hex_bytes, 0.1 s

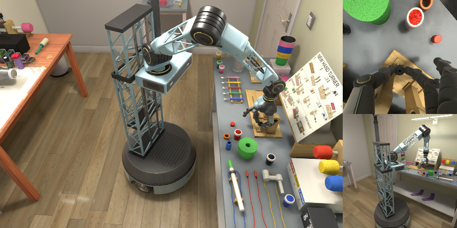R 466 1046 971, -1 100 1, -51 -1 86, 22, tips 0 -24 175, 30 94 176, 0 21 178, -30 106 172. Base. Camera 1132, -2 70 71, 100 3 0

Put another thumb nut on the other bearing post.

7FD7F881B800800800F3F800800800800800800800800800800800800800800800
